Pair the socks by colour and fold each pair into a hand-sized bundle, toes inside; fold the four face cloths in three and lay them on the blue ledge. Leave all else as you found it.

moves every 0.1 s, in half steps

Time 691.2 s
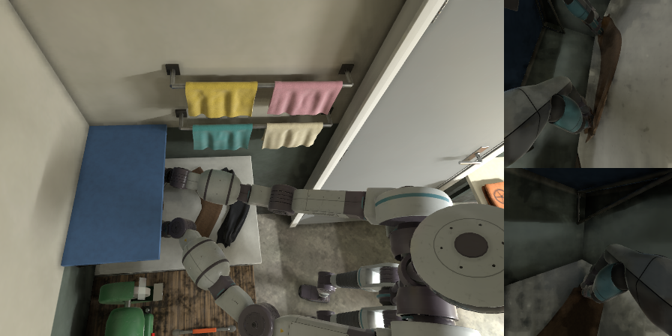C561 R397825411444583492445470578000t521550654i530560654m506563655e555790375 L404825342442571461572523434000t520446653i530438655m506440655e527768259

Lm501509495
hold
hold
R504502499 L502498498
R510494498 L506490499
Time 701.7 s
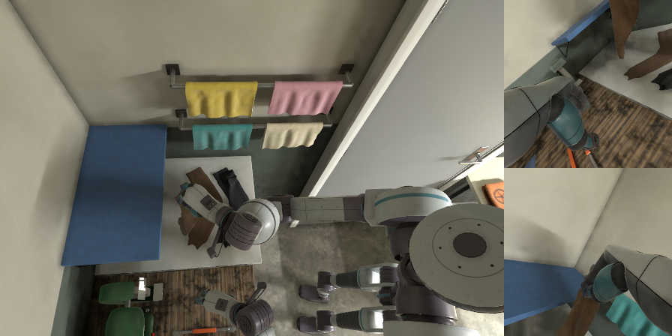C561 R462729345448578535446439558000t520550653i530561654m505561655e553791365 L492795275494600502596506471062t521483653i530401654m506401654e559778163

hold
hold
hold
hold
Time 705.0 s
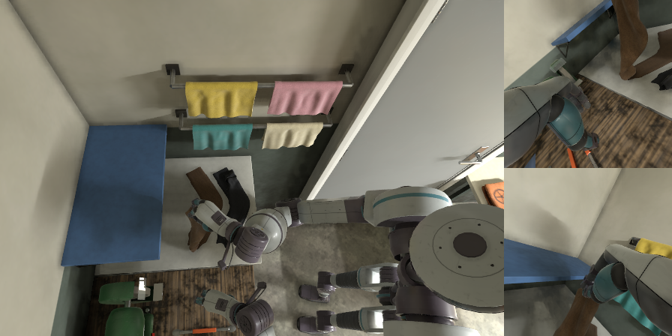C561 R469751342449579534446440558000t520550653i530561654m505561655e566805367 L492795276494600502596506471062t521483653i530401654m506401654e559778163

R497536529496500499500e524516522
R497538531495502497500
R496536535495502497500
R495536533
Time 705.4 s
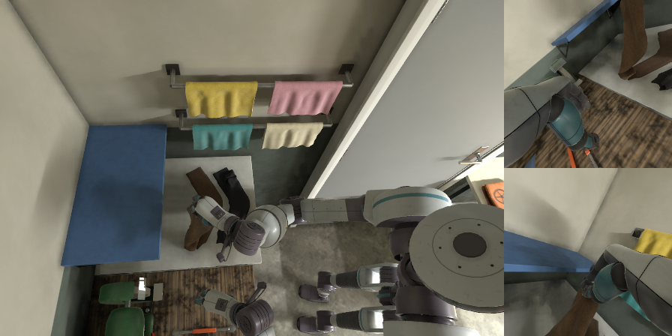C561 R468759348450581532445442560000t520550653i530561654m505561655e571809371 L492795276494600502596506471062t521483653i530401654m506401654e559778163

R496534535498500498500
R498534537495502497500
R498534537
R496534537496500499500e524510524
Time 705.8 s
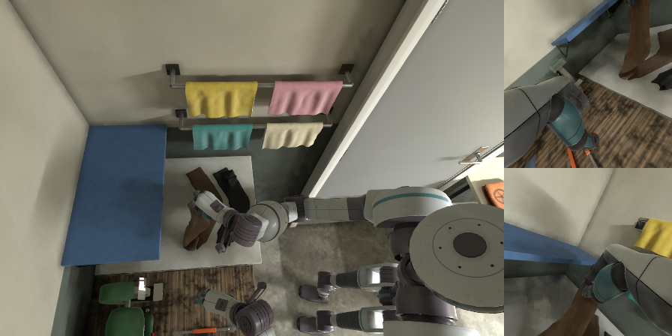C561 R468766356452582530444445562000t520550653i530561654m505561655e576812375 L492795275494600502596507471062t521483653i530401654m506401654e559778163

R496534539496500499500
R497532541495502497500
R496532539495502497500
R496532537
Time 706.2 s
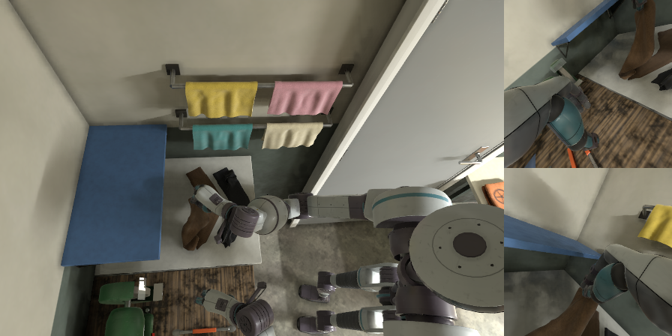C561 R467774364454584528444448565000t520550653i530561654m505561655e581815379 L492795276494600502596507471062t521483653i530401654m506401654e559778163

R496534539498500498500
R496532539495500497500
R496532539e522504521
R496534537496502499500e522504523
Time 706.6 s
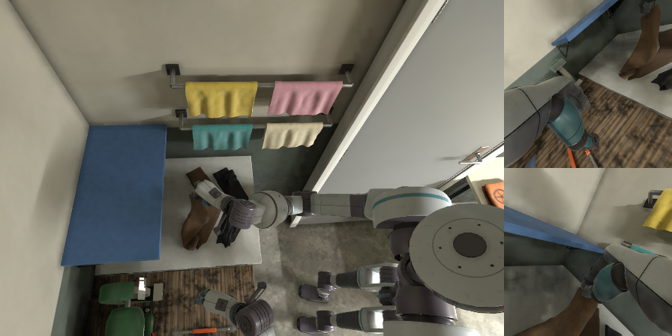C561 R467780371456586526443451566000t520550653i530561654m505561655e587816383 L492795276494600502596507471062t521483653i530401654m506401654e559778163

R496534537496502499500
R496534537495500497500
R496534535496500499500
R496534535496502499500
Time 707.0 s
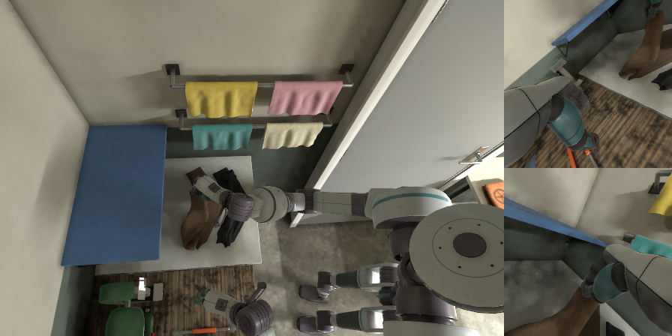C561 R466788380457587523443454568000t520550653i530561654m505561655e591818386 L492795276494600502596507471062t521483653i530401654m506401654e559778163

R498536537496502499500
R498534535498500498500
R496534535497500496500
R496534535495502497500
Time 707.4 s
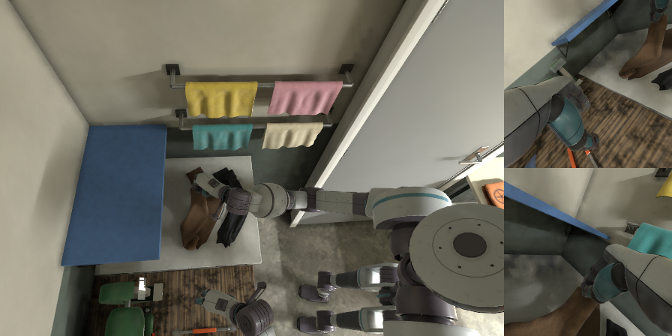C561 R465795387459589521442457570000t520550653i530561654m505561655e595819389 L492795276494600502596507471062t521483653i530401654m506401654e559778163

R496536537496502499500e519500517
R496534537496500499500
R496532537496500499500
R497534533496502499500
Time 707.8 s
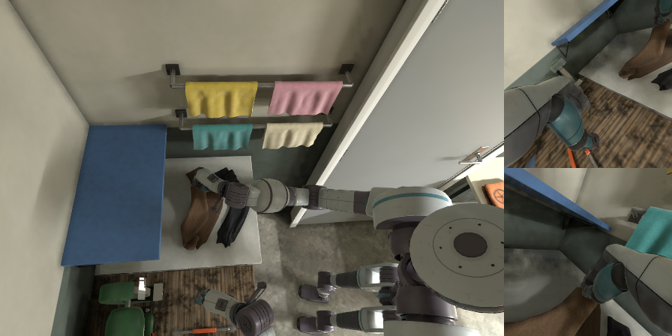C561 R464803395461590518442460571000t520550653i530561654m505561655e599819392 L492795276494600502596506471062t521483653i530401654m506401654e559777163

R496536535496502499500
R496536535496500499500
R496534535496500499500
R496534537498502498500
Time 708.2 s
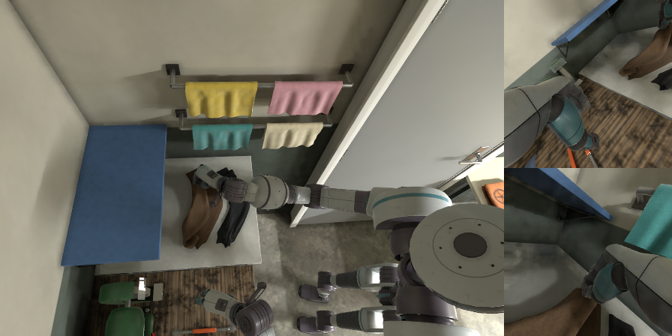C561 R463810402462591516442463573000t520550653i530561654m505561655e602820393 L492795276494600502596506471062t521483653i530401654m506401654e559778163

R496534535497502496500
R496536535495500497500e509498515
R496534535496500499500e511498516
R496534535496502499500t502515495i499490496e510498512
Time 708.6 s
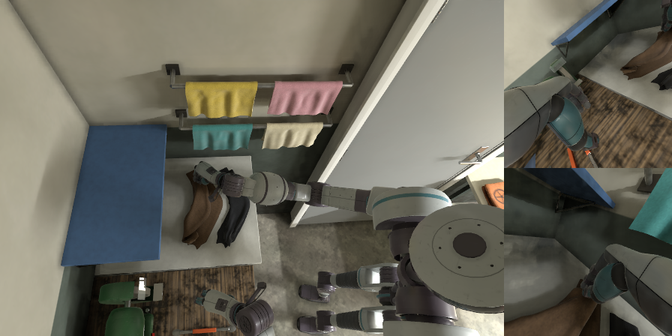C561 R462818409464592513442467574000t520550653i530561654m505561655e604820396 L492795275494600502596506471062t521483653i530401654m506401654e559778163

R497530531t502514495i499491496
R496526527498500498500
R499520518498500498500t502514496
R498512514i499491497
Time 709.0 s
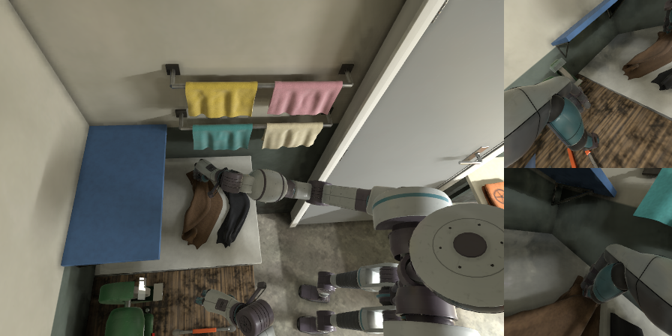C561 R462823415465593512442469575000t520550653i530561654m505561655e605819398 L492795276494600502596506471062t521483653i530401654m506401654e559778163

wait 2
R500500500
hold
R500500498
R501490492
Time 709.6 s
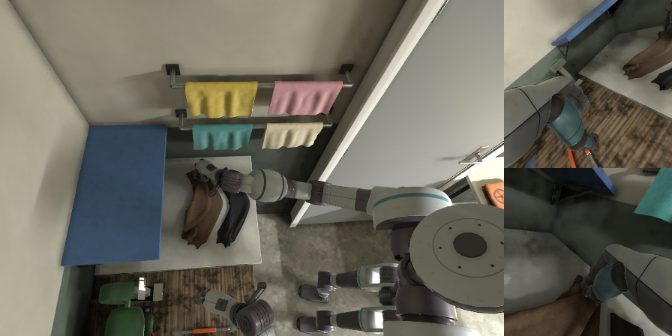C561 R462823415465593512442469575000t520550654i530561655m505562655e605819398 L492795276494600502596506471062t521483653i530401654m506401654e559778163

R502480486500498502500
R500470476502496502500
R503462467504496501500
R503450459507496503500
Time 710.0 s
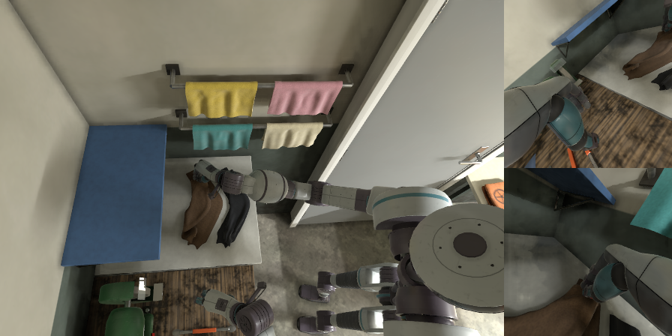C561 R462819411464592512441467574000t520550654i530561655m505562655e604819397 L492795276494600502596506471062t521483653i530401654m506401654e559778163

R504444453507496505500
R502440449507494505500e483494497
R502440449507494503500t502515495i499490496e482492499
R504440451507494503500e479492495
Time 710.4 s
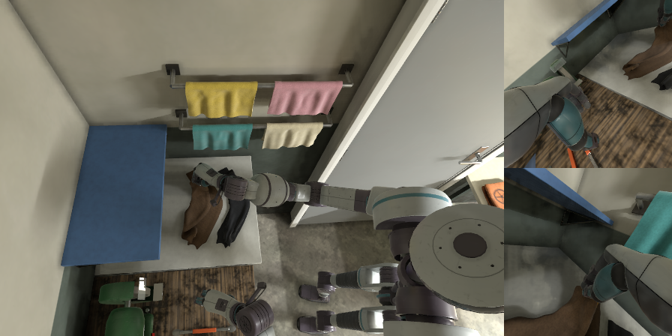C561 R462805400460590516440461570000t520550654i530561655m505562655e601818396 L492795275494600502596506471062t521483653i530401654m506401654e559778163

R504440449507494503500t502514495e478492491
R504442449507494503500e476492492
R503442447507494503500e474492490
R503444447507494503500e472492489
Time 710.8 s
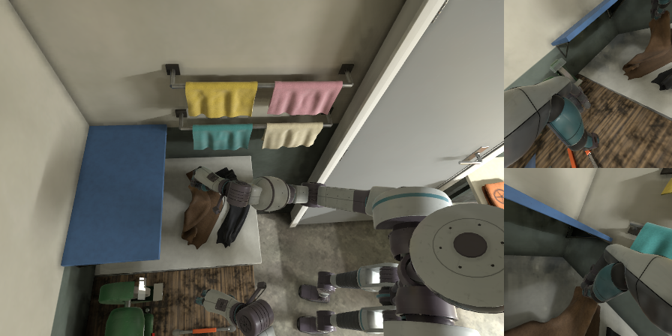C561 R463793390457588519438456565000t520550653i531561654m505561655e596817394 L492795276494600502596506471062t521483653i530401654m506401654e559778163

R503440447507494505500e472490489
R502440449507490505500e475488494
R504442449505486503500e475486498
R504444449505484503500t502515495
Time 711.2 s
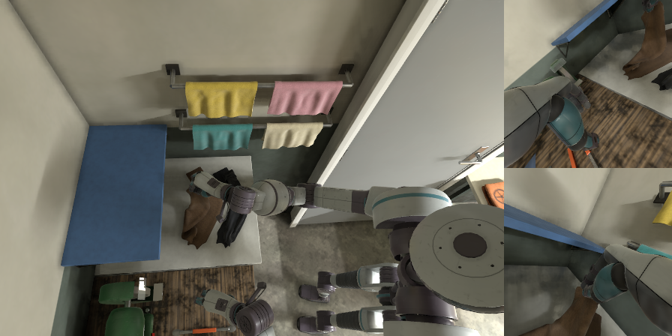C561 R464780378453586520435451558000t520550653i531561654m505561655e591814392 L492795275494600502596506471062t521483653i530401654m506401654e559778163

R503442447505482503500t502514495
R503444447507482503500
R503442447507484503500t502515495
R503444447505484503500t502514495
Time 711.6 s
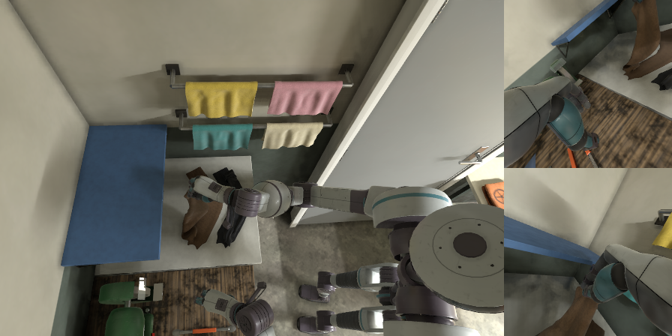C561 R464768367448584518430447547000t520550653i531561654m505561655e585811391 L492795276494600502596506471062t521483653i530401654m506401654e559778163

R503442447505484503500e469478499
R504444449505482505500
R504442449505482505500
R506446448505482503500t503517495i498489496
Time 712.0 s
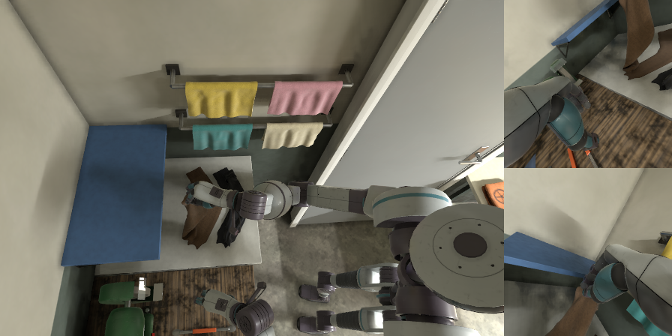C561 R465756356444581515426443536000t520550653i531561654m505561655e579807390 L492795276494600502596506471062t521483653i530401654m506401654e559778163

R506442448505480503500t502515495i499490496
R506444452505476503500t502514495i499491496
R507446454505472503500t503515495i499491496e478472512
R508452460503472504500t503518494i499489496m502493497
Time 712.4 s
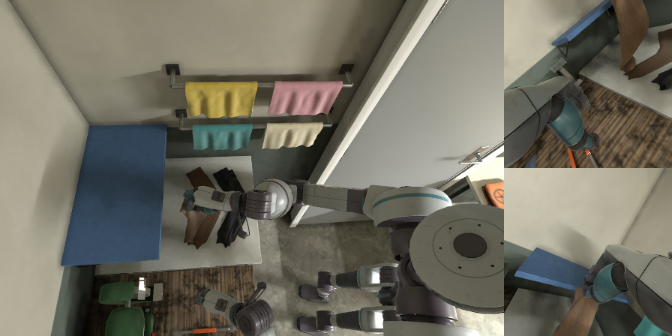C561 R466744345440580508423440521000t520549654i530560654m505561655e573802390 L492795275494600502596506471062t521483653i530401654m506401654e559778163

R507460468502476502500t504521492i499488495m502493496
R504470475500482502500t504524491i499486494m501492495
R503478483500488502500t504526490i498484493m501491495
R500490490t503520493i497489495m501493496
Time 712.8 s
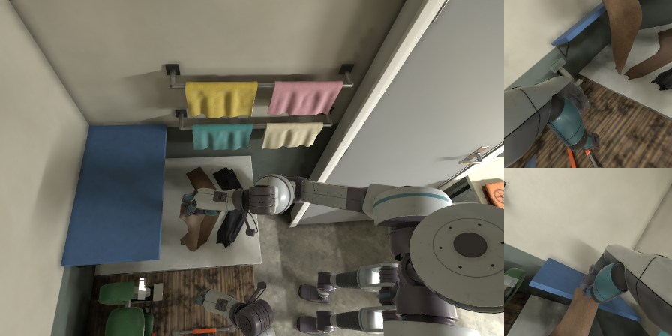C561 R467737339438579501422439510000t520550653i532559654m506562655e570798391 L492795276494600502596506471062t521483653i530401654m506401654e559778163

R500496498500498500500t502514495i497493497m501494497
hold
hold
hold
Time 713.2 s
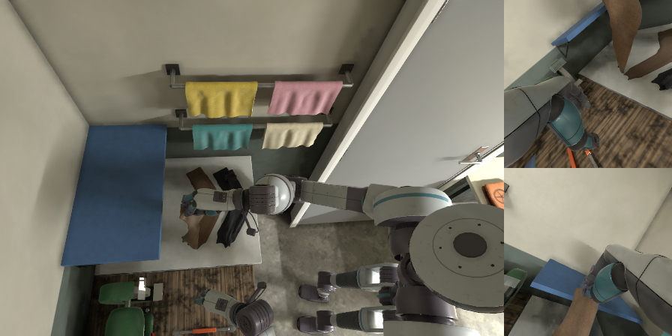C561 R467736339438579501422439509000t520549653i530560654m506561655e570798391 L492795276494600502596506471062t521483653i530401654m506401654e559778163

hold
Rm500495497
hold
hold
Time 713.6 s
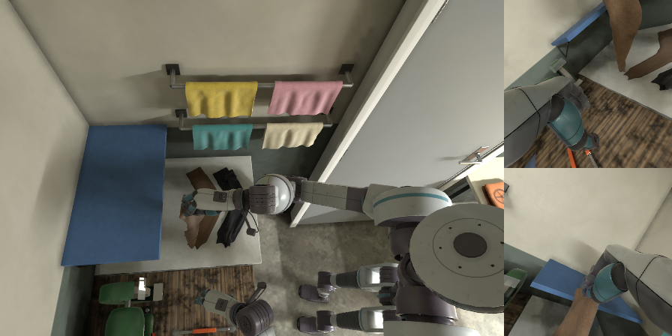C561 R467736338438579501422439509000t520549653i530560654m505561655e570798391 L492795275494600502596506471062t521483653i530401654m506401654e559778163

hold
hold
hold
hold
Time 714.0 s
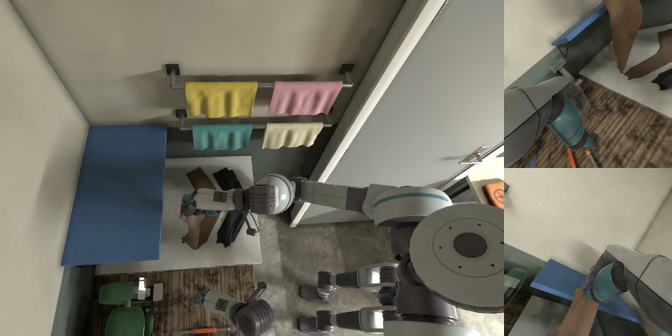C561 R467737339438579501422439509000t520549653i530560654m505561655e570798391 L492795276494600502596506471062t521483653i530401654m506401654e559778163

hold
hold
hold
hold
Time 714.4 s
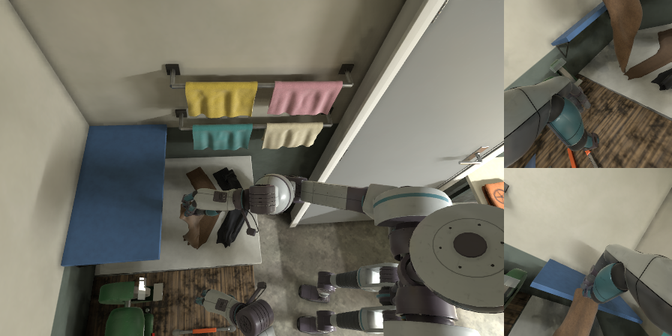C561 R467737339438579501422439509000t520549653i530560654m505561655e570798391 L492795276494600502596506471062t521483653i530401654m506401654e559778163

hold
hold
hold
hold
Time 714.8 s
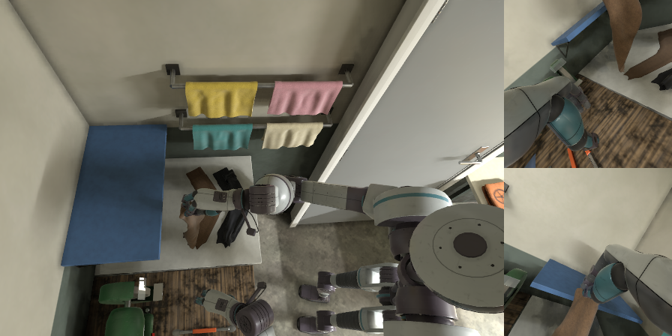C561 R467737339438579501422439509000t520549653i530560654m505561655e570798391 L492795276494600502596506471062t521483653i530401654m506401654e559778163

hold
hold
hold
hold
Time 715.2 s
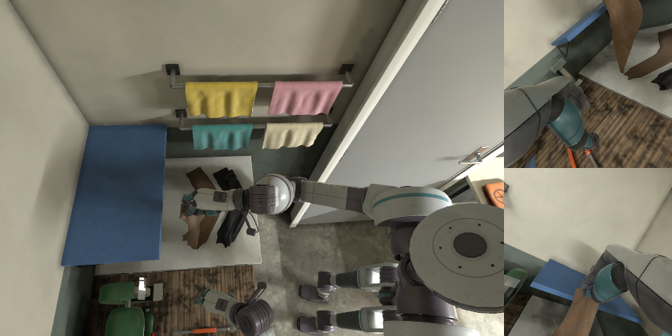C561 R467737339438579501422439509000t520549653i530560654m505561655e570798391 L492795276494600502596506471062t521483653i530401654m506401654e559778163

hold
hold
hold
hold
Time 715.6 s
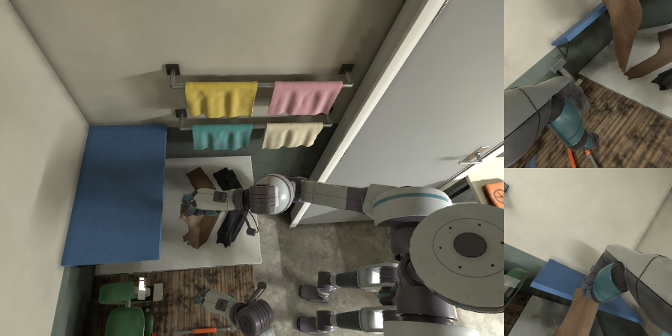C561 R467737339438579501422439509000t520549653i530560654m505561655e570798391 L492795276494600502596506471062t521483653i530401654m506401654e559778163

hold
hold
hold
hold
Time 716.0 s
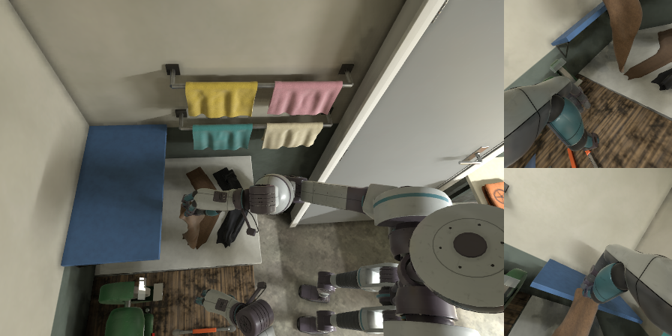C561 R467737339438579501422439509000t520549653i530560654m505561655e570798391 L492795276494600502596506471062t521483653i530401654m506401654e559778163

hold
hold
hold
hold
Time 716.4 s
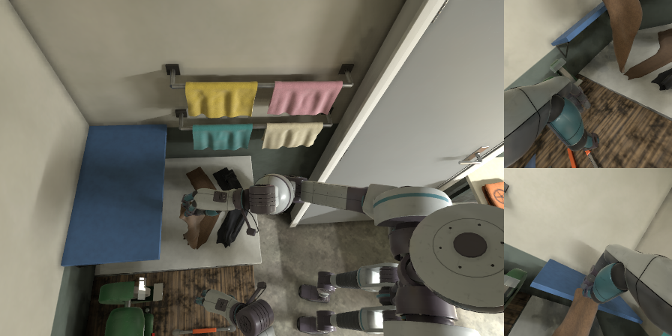C561 R467737339438579501422439509000t520549653i530560654m505561655e570798391 L492795276494600502596506471062t521483653i530401654m506401654e559778163

hold
hold
hold
hold
R507504495
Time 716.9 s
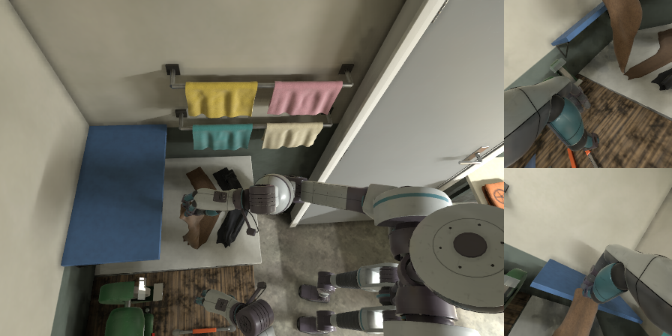C561 R467737339438579501422439509000t520549653i530560654m505561655e570798391 L492795276494600502596506471062t521483653i530401654m506401654e559778163

R514510489
R520516487
R524520486
R527526489
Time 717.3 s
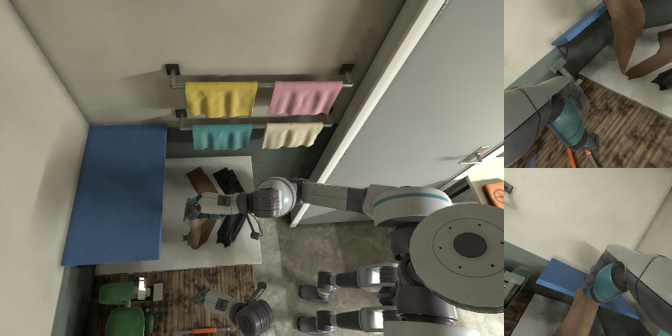C561 R471739336438579501422438509000t520549653i530560654m505561655e572801391 L492795275494600502596506471062t521483653i530401654m506401654e559778163

R524530498500502498500
R519530515500504498500
R511528529499506496500
R507528541499508494500
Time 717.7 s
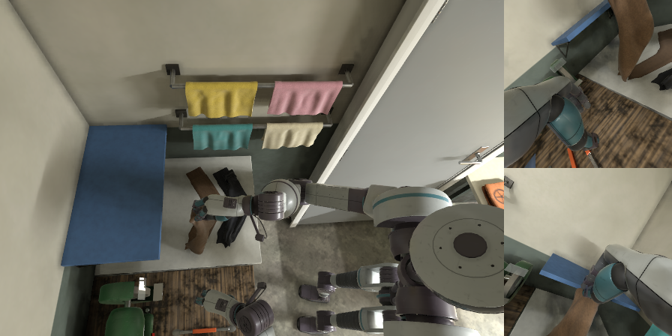C561 R475746338439579502421439512000t520549653i530560654m505561655e578805392 L492795275494600502596506471062t521483653i530401654m506401654e559778163

R506526546499508496500e527506526
R505528544499508496500
R507530541497510496500
R506530537497512496500
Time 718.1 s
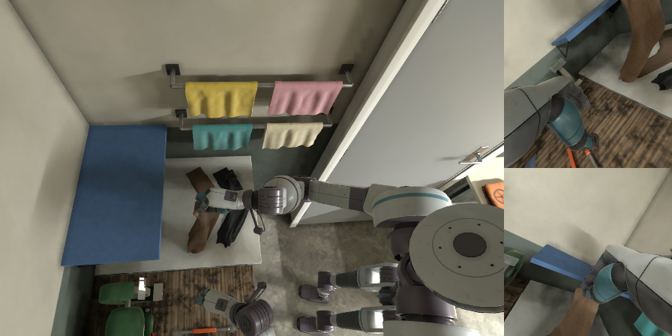C561 R476752348442581505420442517000t520549653i530560654m505561655e584807397 L492795276494600502596506471062t521483653i530401654m506401654e559778163

R508532535497512496500
R508534533497512496500
R508536533497512496500
R508534535497512496500
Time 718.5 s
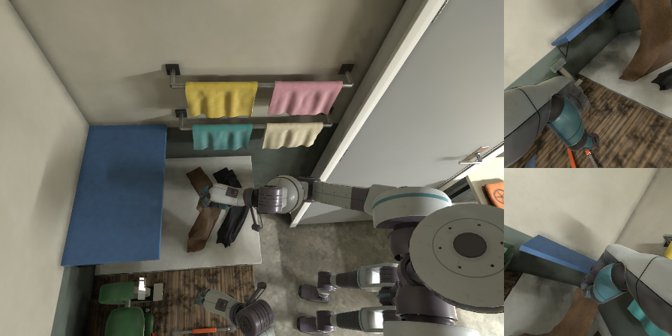C561 R478758354444583507421444524000t520549653i530560654m505561655e590811398 L492795275494600502596506471062t521483653i530401654m506401654e559778163

R508534535497512496500
R508536533497512496500e528512510
R507538531497512496500
R507536531497512496500
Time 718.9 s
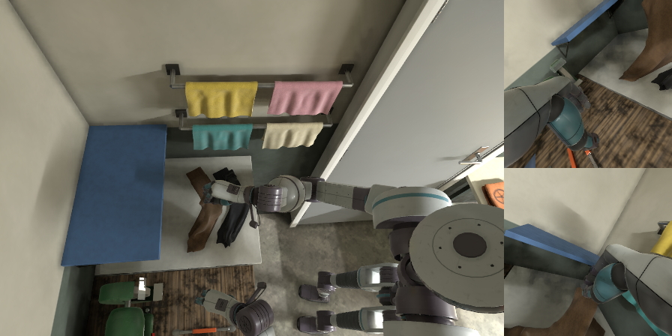C561 R480766363447584510422447533000t520549653i530560654m505561655e596813399 L492795276494600502596506471062t521483653i530401654m506401654e559778163

R506536534497512496500
R506536534497512496500
R505538532497512496500
R505538532497512496500
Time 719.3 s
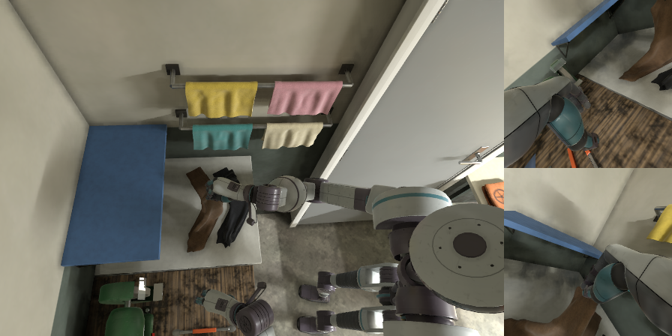C561 R481774370450586512424450541000t520549653i530560654m505561655e601816399 L492795276494600502596506471062t521483653i530401654m506401654e559778163

R503538532497512496500
R501538532497512496500e523508504
R501536530497512496500
R501536530497510496500
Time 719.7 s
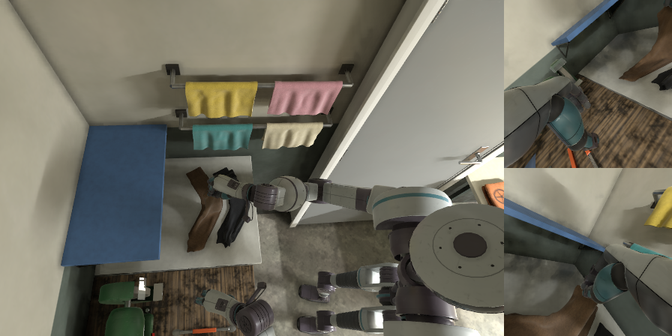C561 R482782377454587515426453549000t520549653i530560654m505561655e606818400 L492795276494600502596507471062t521483653i530401654m506401654e559778163

R499538531497510496500
R495536533498512498500
R495536531496512499500
R493538532495512497500
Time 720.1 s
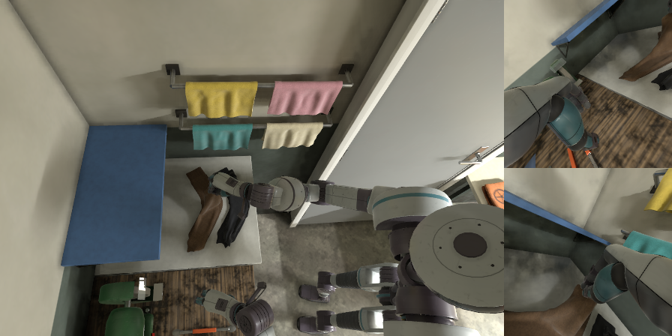C561 R481790383456589516430456556000t520549653i530560654m505561655e610820399 L492795276494600502596506471062t521483653i530401654m506401654e559778163

R491536532495512497500
R489536530496512499500e506504499
R487538531496512499500
R487538531497510496500
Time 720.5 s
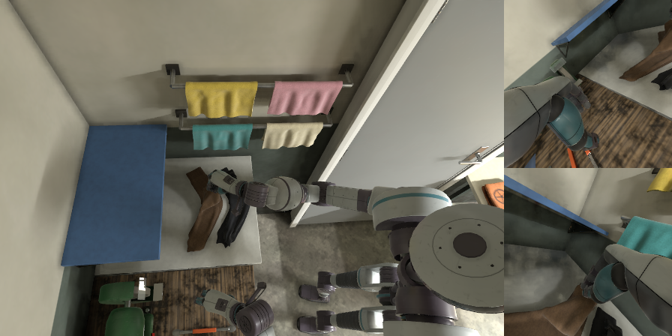C561 R479798390460590516434459563000t520549653i530560654m505561655e611822398 L492795275494600502596506471062t521483653i530401654m506401654e559778163

R487536531497510496500
R485536531496512499500
R485536531496510499500
R485534529496508499500
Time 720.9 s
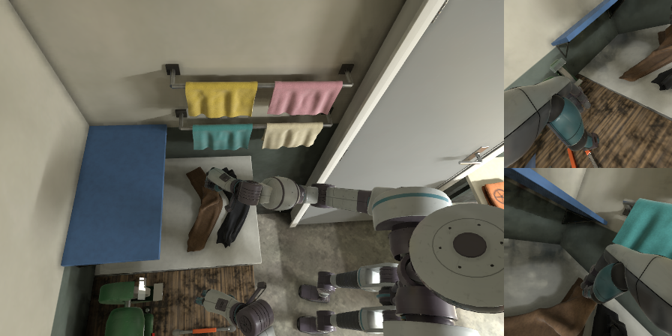C561 R476806396463591516438462569000t520549653i530560654m505561655e611823396 L492795275494600502596506471062t521483653i530401654m506401654e559778163

R483532531496506499500
R481532532
R481532534498502500500
R481534532496504499500
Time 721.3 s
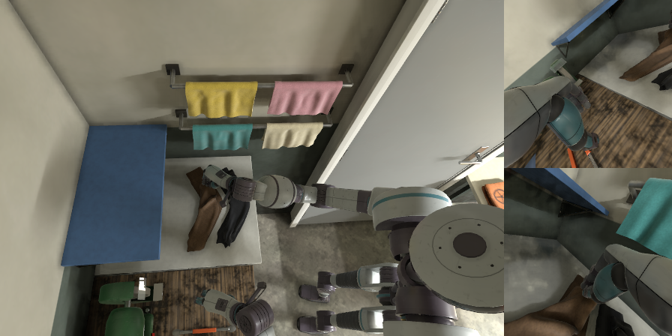C561 R472813403464592515440465572000t520549653i530560654m505561655e611823396 L492795276494600502596507471062t521483653i530401654m506401654e559778163

R479532532496504499500e497494507
R477530530496502501500t503516495i499491497m501494497
R477528532496502501500
R480528528496502501500t503518494i499489496
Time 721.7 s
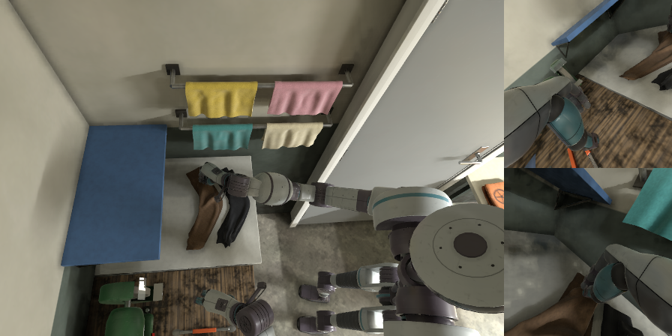C561 R468820410465593513441468574000t520550653i529561654m505562655e609821396 L492795276494600502596506471062t521483653i530401654m506401654e559778163

R482520523498502500500t503521493i499487495m501492496
R485516517498502500500t503519493m501493496
R490510512t503514496i500491497m501495497
R495506507
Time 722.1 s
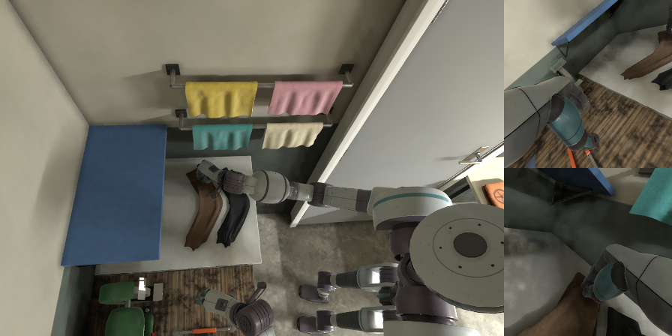C561 R465823413465593511442469576000t520550653i529561654m505562655e607821396 L492795276494600502596506471062t521483653i530401654m506401654e559777163

hold
hold
hold
R498502502500500498500i499492497
R496502503497502494500t502505497i500500499m500501498
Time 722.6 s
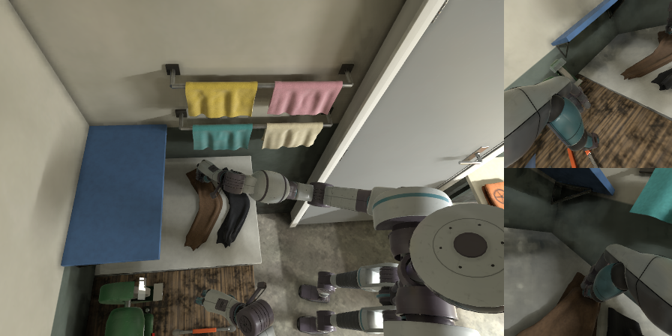C561 R464824414465593511442469576000t520550654i530561654m506562655e607821396 L492795275494600502596506471062t521483653i530401654m506401654e559778163

R497502505497502494500t501489500i500513502m500516501
R497502505499500494500t501483500i501523501m500521500
R497502505499500494500t502483501m500516500
R496500503497500494500t500488500i500516499m500511499
